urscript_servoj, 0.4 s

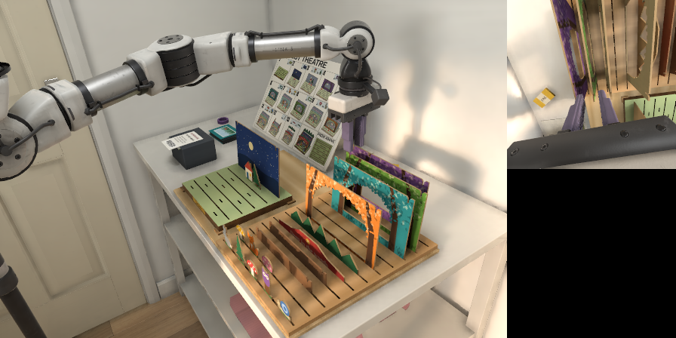R joints -20 96 92 59 -96 -90 47, 894 -110 188, 2 -1 -100, -100 -7 -2, 24. Torso joints 682. Base. Camera 344 -685 591, 39 77 -50, 86 -50 -9
servoj([-0.3558, 1.6750, 1.6046, 1.0355, -1.6767, -1.5726, 0.8166])
rq_move(199)
set_torso([0.682])
set_base([0.000, 0.000, 0.0000])

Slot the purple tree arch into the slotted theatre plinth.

servoj([-0.2066, 1.6626, 1.6055, 0.7902, -1.6651, -1.6081, 0.9784])
set_base([0.000, 0.000, -0.0001])
